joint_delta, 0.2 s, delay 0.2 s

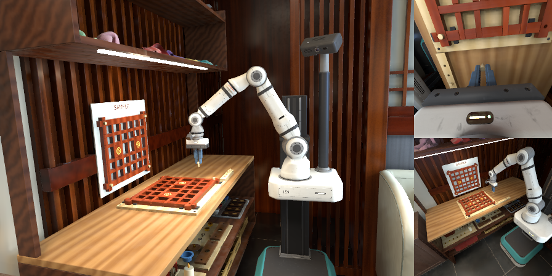R joints 81 22 107 0 52 -78, 136 -491 91, 0 1 -100, -5 -100 -1, 11. Torso joints 401. Base. Camera 1615 -16 455, -95 -27 -15, -27 96 -5

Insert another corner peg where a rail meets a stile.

R480629284501583520489 B500500500
